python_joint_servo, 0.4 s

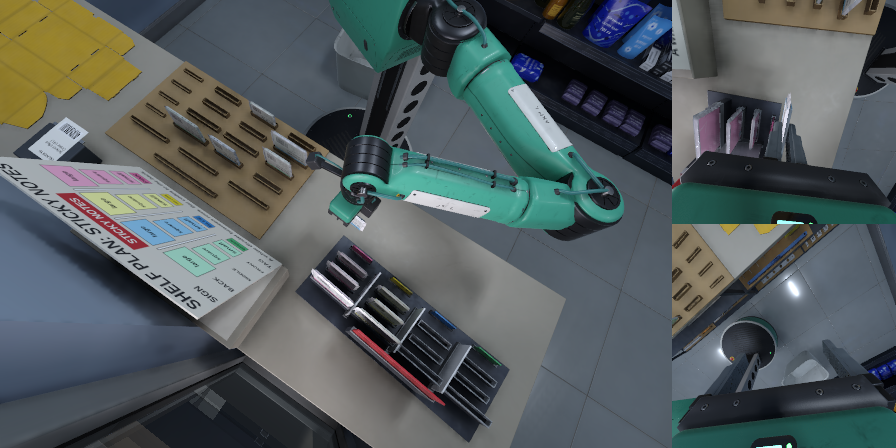R joints 152 82 -118 120 -65 115 -139, 377 -440 340, 0 1 -100, 0 -100 -1, 110. L joints 79 88 -71 128 95 -96 -30, 399 427 157, 0 -1 -100, -94 -35 0, 7. Torso joints 586. Base. Camera 591 595 795, -23 -24 -94, -86 51 8
right.servo_j([2.659, 1.435, -2.066, 2.086, -1.138, 2.002, -2.430])
right.gripper.move(0.110)
left.servo_j([1.371, 1.538, -1.242, 2.232, 1.650, -1.673, -0.516])
left.gripper.move(0.007)
torso.move(0.586)
base.move(0.000, 0.000, 0.000)

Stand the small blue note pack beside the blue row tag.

right.servo_j([2.662, 1.429, -2.063, 2.080, -1.133, 2.006, -2.429])
left.servo_j([1.410, 1.716, -1.305, 2.098, 1.641, -1.650, -0.838])
left.gripper.move(0.000)
torso.move(0.583)
